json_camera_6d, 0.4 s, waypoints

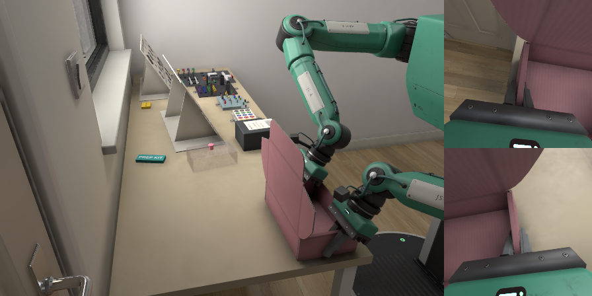R 195 129 998, -53 79 30, -22 -48 85, 10. L 244 237 806, -52 80 30, -21 -46 86, 9. Base. Camera 625, -3 -88 -48
{"right": {"position": [0.195, 0.129, 0.998], "rotation": [-0.817, -0.385, -0.430, -0.223, -0.477, 0.850], "gripper": 0.010}, "left": {"position": [0.244, 0.237, 0.806], "rotation": [-0.828, -0.384, -0.408, -0.212, -0.460, 0.862], "gripper": 0.009}, "base": [0.000, 0.000, 0.000]}

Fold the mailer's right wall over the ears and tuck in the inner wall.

{"right": {"position": [0.196, 0.127, 0.998], "rotation": [-0.817, -0.382, -0.431, -0.220, -0.485, 0.847], "gripper": 0.024}, "left": {"position": [0.246, 0.236, 0.805], "rotation": [-0.828, -0.388, -0.405, -0.210, -0.455, 0.865], "gripper": 0.024}, "base": [0.000, 0.000, 0.000]}
